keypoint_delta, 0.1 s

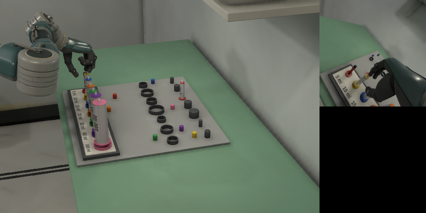R -262 674 1560, 11 99 9, 77 -14 63, 28, tips 15 25 124, 24 68 126, 6 69 125, -9 40 66, -21 39 59. Camera 805, -1 46 89, 100 2 0

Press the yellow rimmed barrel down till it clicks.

R501512502491499491498501496t500501500i500501501r500500500l500500500
